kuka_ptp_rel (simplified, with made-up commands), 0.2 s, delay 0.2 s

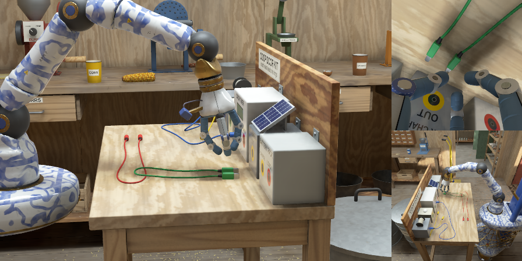R joints 12 31 -13 81 11 57 -113, 596 -192 62, 21 -3 -98, 8 100 -2, 25, tips 0 -21 147, 18 10 147, -18 11 146. Torso joints 406. Base. Camera 304 -1695 474, 14 96 -23, 99 -15 -1

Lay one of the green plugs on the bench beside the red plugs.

PTP_REL {A1 0.19, A2 0.19, A3 0.07, A4 0.29, A5 0.09, A6 -0.45, A7 -0.23}
GRIP(26.2)
